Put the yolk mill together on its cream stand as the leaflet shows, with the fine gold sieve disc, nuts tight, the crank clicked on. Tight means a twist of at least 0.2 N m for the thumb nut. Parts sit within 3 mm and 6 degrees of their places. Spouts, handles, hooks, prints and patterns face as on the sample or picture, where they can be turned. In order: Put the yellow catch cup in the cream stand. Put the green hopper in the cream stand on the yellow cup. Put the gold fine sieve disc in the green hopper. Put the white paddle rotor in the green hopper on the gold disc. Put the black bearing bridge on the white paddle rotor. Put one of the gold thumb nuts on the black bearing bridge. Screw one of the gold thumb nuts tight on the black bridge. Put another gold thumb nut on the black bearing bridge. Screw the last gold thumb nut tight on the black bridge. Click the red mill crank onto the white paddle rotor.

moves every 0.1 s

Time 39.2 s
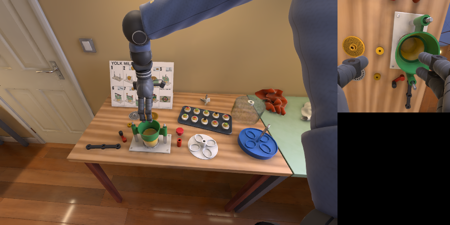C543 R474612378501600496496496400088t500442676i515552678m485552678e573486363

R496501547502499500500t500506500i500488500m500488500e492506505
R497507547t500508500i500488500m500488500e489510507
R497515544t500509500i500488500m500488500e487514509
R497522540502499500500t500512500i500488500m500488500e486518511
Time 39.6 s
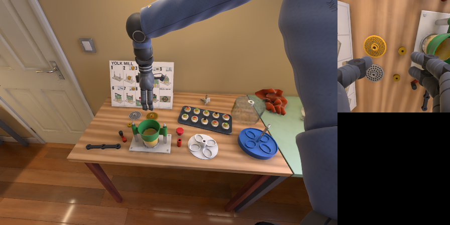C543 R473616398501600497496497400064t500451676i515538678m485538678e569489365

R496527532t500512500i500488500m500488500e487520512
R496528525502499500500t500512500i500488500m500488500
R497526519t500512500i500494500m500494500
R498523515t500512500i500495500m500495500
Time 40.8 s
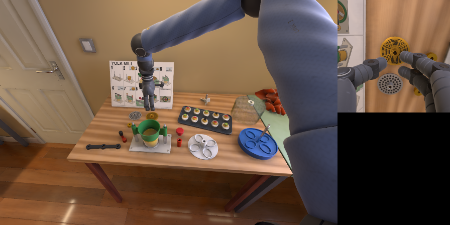C543 R471634412501600499499499400019t500477675i515519677m485519677e561502372

R499516498
R499522498e497515506
R499523498501501500500e497515506
R499521498e497516506
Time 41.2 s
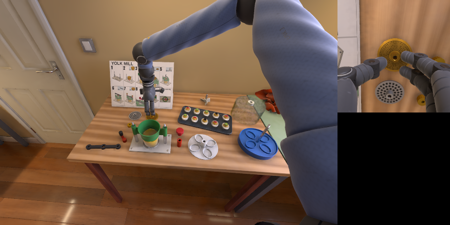C543 R471644412501600499498499400023t500476677i515522678m485522678e560507374

R499518498e498515505
R499514499e498512504
R499510499e498509503
R499505499
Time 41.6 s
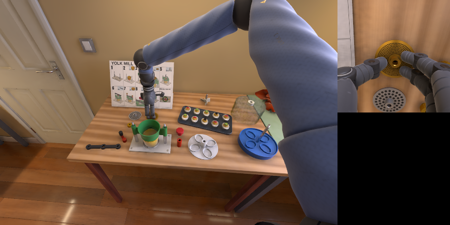C543 R471650412501600500498500400023t500477677i515522678m485522678e559511375

hold
Rt500499500
hold
Rt500504500i500495500m500496500
Rt500505500m500495500
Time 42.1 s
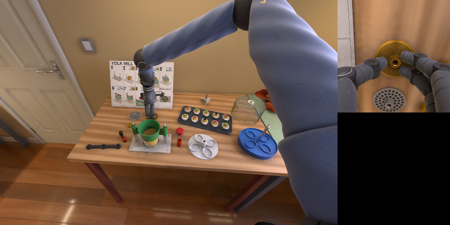C543 R471650412501600500498500400020t500477677i515520678m485520678e559511375

Ri500495500
Rt500505500i500494500m500495500
Rt500505500i500495500m500495500
Rt500505500i500498500m500495500
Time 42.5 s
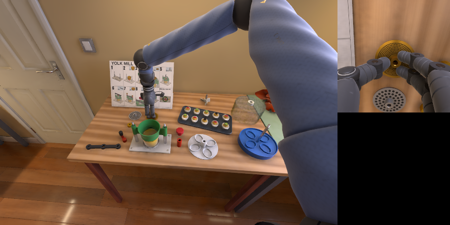C543 R471649412501600500498500400010t500482677i515516679m485515678e559511375

Rt500505500m500495500
Rt500501500m500494500
Ri500500499m500494499
Rt500500499m500493499
Rt500505498i500496499m500496498
R500502499500500500500t500508497i500494498m500495497
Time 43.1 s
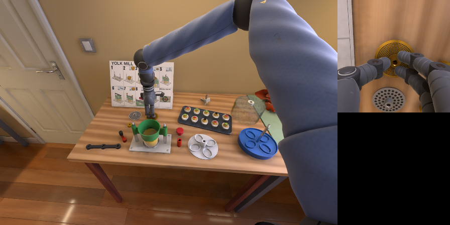C543 R471649412501600500498500400008t500483677i515515678m485512678e559511376

R500501500t500511496i500493498m500493497
R500496499
R500489498t500508497
R499479497
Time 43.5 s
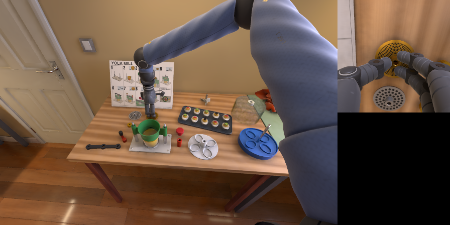C543 R471647412501600500498500400006t500485676i515515678m485512678e560510375

R500470494
R501462488e507479492
R501456483e509473489
R502454476e511472487
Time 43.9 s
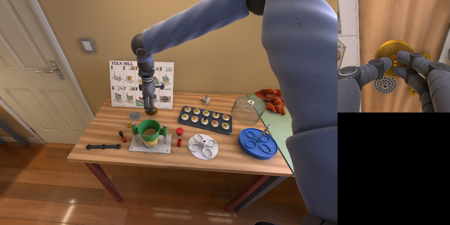C543 R472631407500600500498500400006t500485676i515515678m485512678e564501371

R503456470e513474487
R503459465e514476487
R503463461e514478487
R502471455e513483489
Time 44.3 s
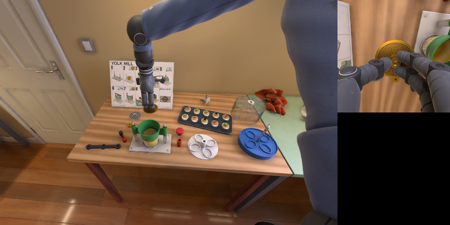C543 R474615392500600501498501400006t500485676i515515678m485512678e570489365

R502479452e511487491
R501488452e508492494
R501496455e505497497
R500501461e503500500
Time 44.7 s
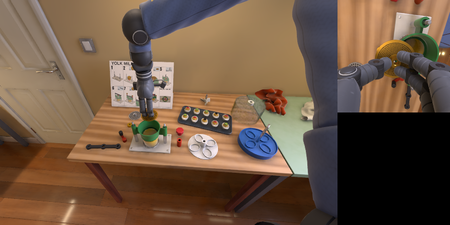C543 R474611373501600501498501400006t500485676i515515678m485512678e574484361

R499503466e501501501
R499503472e501502501
R499503478i500493497e500502501
R500501488e502503502
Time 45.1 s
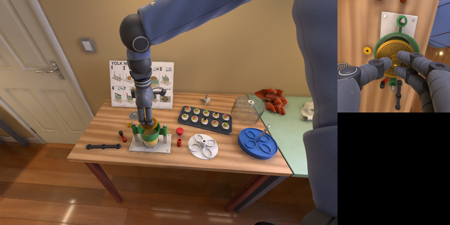C543 R474613362501600500498500400006t500485676i515515678m485512678e574484361

Re502503502
R499499499
hold
hold
hold
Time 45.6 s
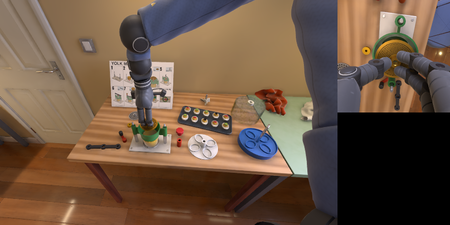C543 R474613362501600500498500400006t500485676i515514678m485512678e574484361

R499509498
R499520498
R499525498
R499523499
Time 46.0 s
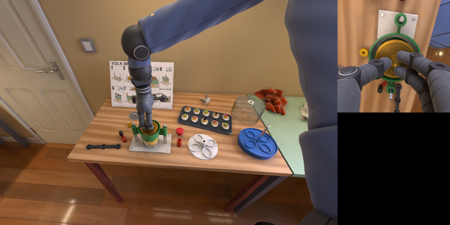C543 R474619362501600500498500400006t500485676i515514678m485512678e572489365

R499520499e496512507
R499516498
R499510498
R499507499
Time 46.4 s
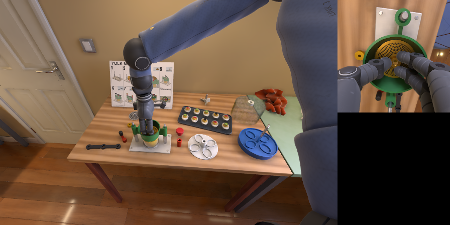C543 R474627362501600500498500400006t500484676i515514678m485512678e570493367

R499503499
hold
hold
R500499499t500506498i500495498m500495498
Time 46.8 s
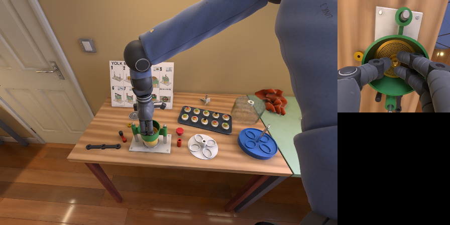C543 R474629362501600500498500400006t500484676i515514678m485512678e570494367

Rt500502499i500498499m500498499
Rt500499500i500501500m500501500
Rt500498500i500502500m500502500
Rt500498500i500503500m500503500
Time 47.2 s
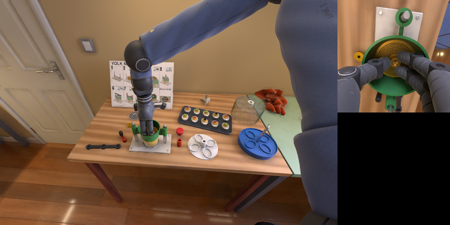C543 R474629362501600500498500400009t500483677i515515678m485514678e570494367

Rm500502500
Rt500498500
Rt500497500i500504501m500501500
R499498498
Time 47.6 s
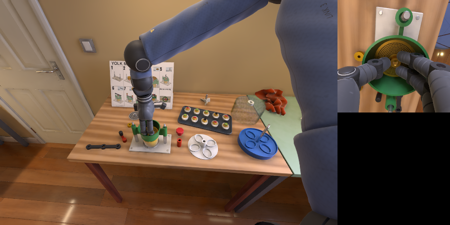C543 R474629362501600500498500400009t500483676i515515677m485514678e570494367

R499490498i500505501
R499481499t500497500i500505500
R501472501t500499500i500502500m500503500
R505466504t500501500i500499500e515481487
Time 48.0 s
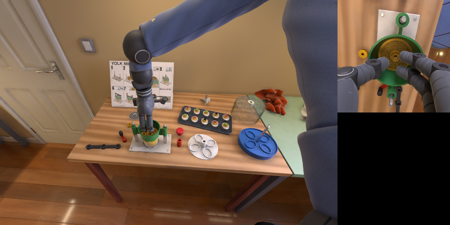C543 R475620362501600500498500400015t500480676i515519678m485516678e572490365

R515466514m500502500e523482485
R525470524e532487486
R533477531e537494488
R537484535e536498489
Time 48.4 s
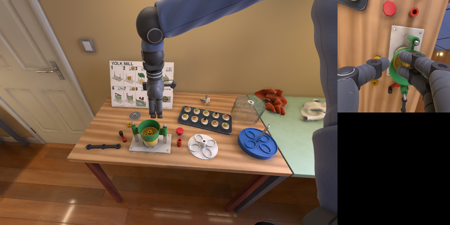C543 R487609373500600499498499400014t500481676i515518678m485518678e585483359

R539491537e534501490
R539493538
R539497537
R539501537
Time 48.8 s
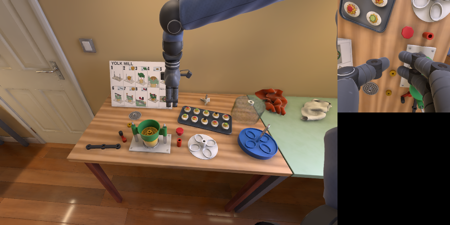C543 R504607390500600499498499400014t500481676i515518678m485518678e599484354

R539505537e523509496
R539508537e520508496
R538510537
R538511537
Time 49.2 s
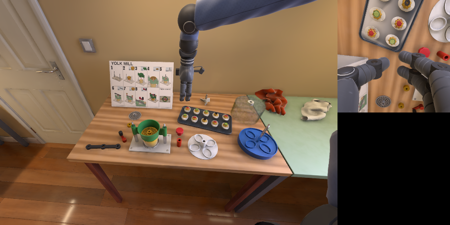C543 R521611406500600499498499400014t500481676i515518678m485518678e608488353

R538512536501499499500
R538513536e512512501
R538512536e509511501
R538511536e509514503
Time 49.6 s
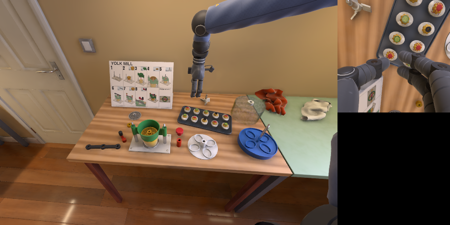C543 R538617422500600499499499400014t500481676i515518678m485518678e613493352

R538510536e514526506
R538510536
R537510535
R533508532
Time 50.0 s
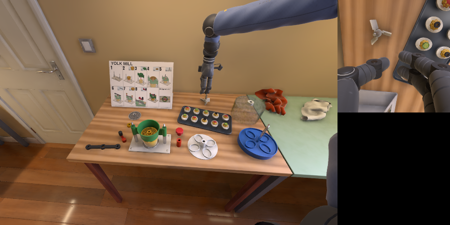C543 R554622437500600499499499400014t500481676i515518678m485518678e617502354

R528506527
R523505522
R519504518
R514503513
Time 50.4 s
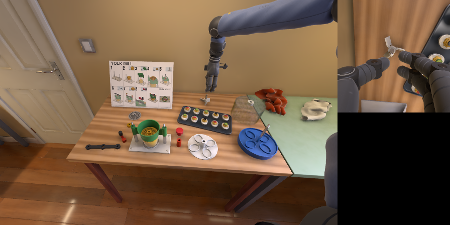C543 R565625447500600499499499400014t500481676i515518678m485518678e617505356

R507501507
hold
hold
hold
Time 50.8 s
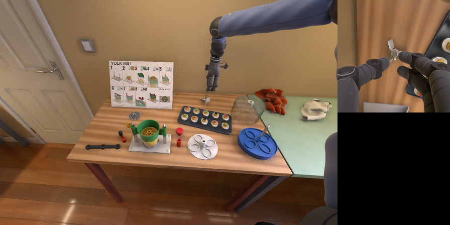C543 R566625448501600499499499400014t500481676i515518678m485518678e617506356

hold
hold
R498508498t500493500i500506500m500506500
R498517498
R498522498e504526508
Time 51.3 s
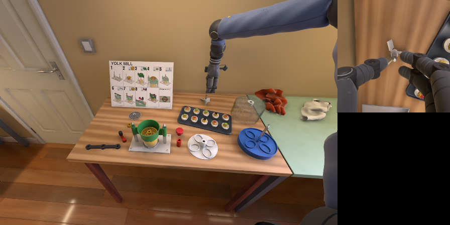C543 R565629448501600499499499400023t500476676i515522678m485522678e617508357

R498521499
R500522498m500501500
R499518498
R499514498
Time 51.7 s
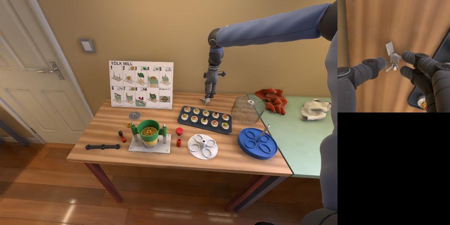C543 R565638448501600499499499400027t500474676i515524678m485524678e618516359

R498510499
R499505499
hold
hold
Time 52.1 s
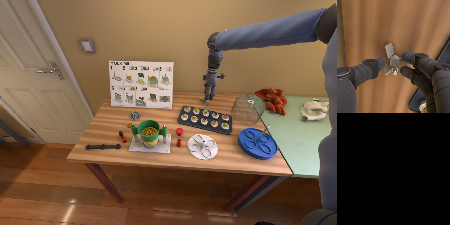C543 R565642448501600499499499400027t500474676i515524678m485524678e618518360

hold
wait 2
R499497499
hold
hold
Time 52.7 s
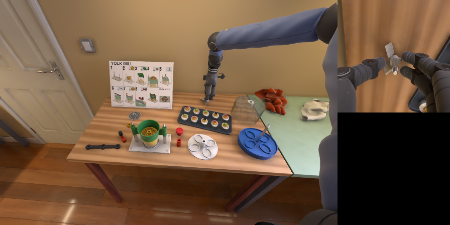C543 R565641448501600500499500400027t500474676i515524678m485524678e618517360

hold
Rt500507499m500492498
hold
Rt500507499m500492497
Rt500507499m500493497
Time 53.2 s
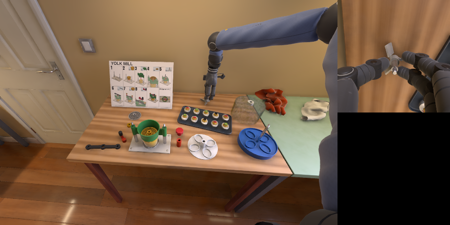C543 R565641448501600500499500400015t500482675i515524678m485516676e618517360

Rt500507499m500493497
Rt500507499m500493498
Rt500507498m500493497
Rt500507498
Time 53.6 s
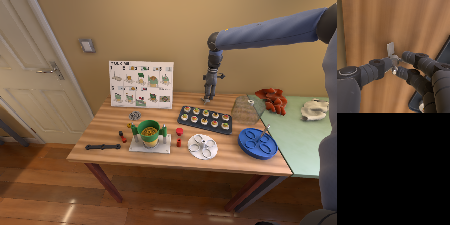C543 R565641448501600500499500400009t500486675i515524678m485513675e618517360

Rt500508498
Rt500507498
hold
Rm500492497
hold
R499493499
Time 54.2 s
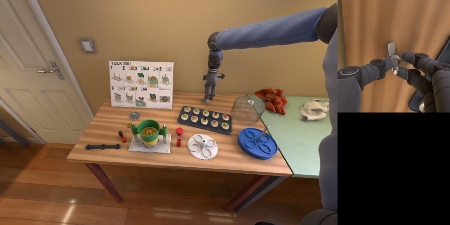C543 R565641448501600500499500400008t500488675i515524678m485514675e618517360

R498486498500501500500
R496476495
R492468491500502500500
R484464483500503500500e499483494
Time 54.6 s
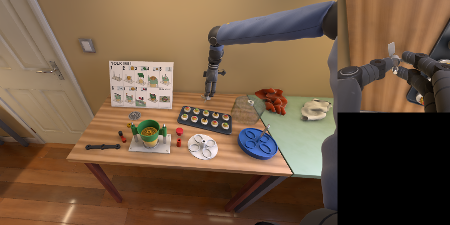C543 R564633446500600500497500400008t500488675i515524678m485514675e619513358

R476463475500504500500
R469467468499504500500
R466471465499504500500
R463475463499504500500
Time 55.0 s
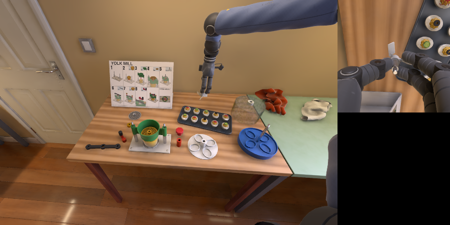C543 R552619434500600500491500400008t500488675i515524678m485514675e620505354

R462478462499504500500e495489498
R461481461499504500500e493488499
R460483461499504500500e489482498
R460486461499504500500e484478498
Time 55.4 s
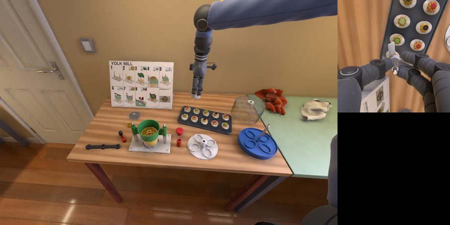C543 R536611418501600500485500401008t500488675i515524678m485514675e617499353

R459487460499504500500e484482500
R458489461499504501500e485490503
R457491462499504501500e483495506
R456492462499505501500e480496508
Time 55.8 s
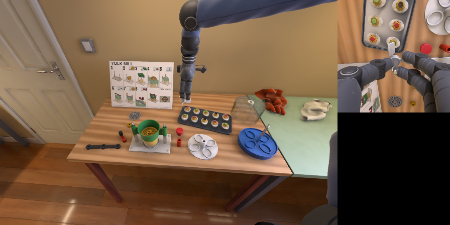C543 R518607403501600500479500402008t500488675i515524678m485514675e610492353

R455493463499504500500e477496509
R455494464499504500500e474495509
R454495464499504501500
R455495463499504501500
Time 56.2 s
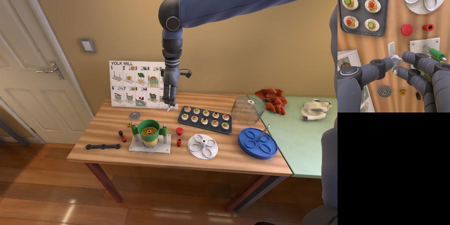C543 R499605388501600500473500404008t500488675i515524678m485514675e598489357

R457497463499504501500
R461499463500504501500e471498508
R465501464500504500500e473498507
R473503466499503500500e478501507
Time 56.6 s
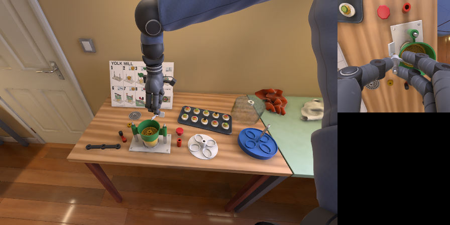C543 R483605373501600500467500406008t500488675i515524678m485514675e585487360

R479505469499502501500e485504506
R486505475499502501500
R491505480
R495502488
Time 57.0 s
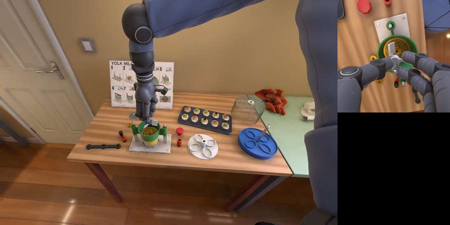C543 R476607362500600499465499406008t500488675i515524678m485514675e579488363

hold
hold
hold
hold
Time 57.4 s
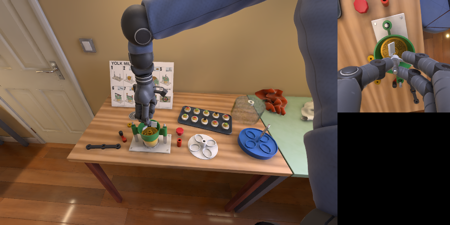C543 R476608361500600499465499406008t500488675i515524678m485514675e579488363

hold
R499499499
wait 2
R499500499
R499502499
R499504499501499500500
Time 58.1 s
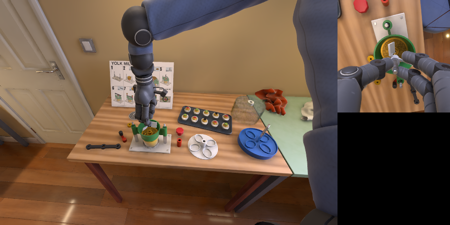C543 R476609361500600499465499406008t500488675i515524678m485514675e579488363

R499505499
R499504498500498499500
R499504498500498499500
R499504499
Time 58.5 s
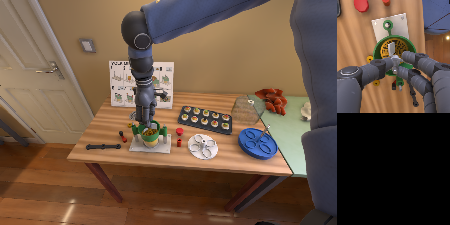C543 R476611361501600499467500406008t500488675i515524678m485514675e578489364

R499505499501499500500
R499504499501498500500
R499504498500498500500
R499504499500498500500
